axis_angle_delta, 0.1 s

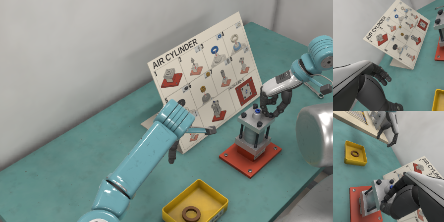R 493 -134 169, 0 -1 -100, 58 81 -1, 0, tips 15 36 123, 16 59 125, 6 44 67. L 525 189 172, 0 0 -100, -96 28 0, 57, tips 15 -10 124, 21 -83 126, 4 -83 125. Base. Camera -159 616 1005, 64 -40 -66, -52 -85 0

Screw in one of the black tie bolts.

right position: 0.1 0.0 0.0; rotation: 0.02 -0.01 -1.00 27.3; gripper: 0.0; thumb: 0.1 1.1 -0.3; index: 0.2 -1.3 -0.4; middle: 0.0 0.0 -0.3
left position: 0.0 0.0 0.0; rotation: 0.98 -0.07 0.21 0.1; gripper: 5.8; thumb: 0.0 0.0 0.0; index: 0.0 0.0 0.0; middle: 0.0 0.0 0.0
base: 0.0 0.0 0.0
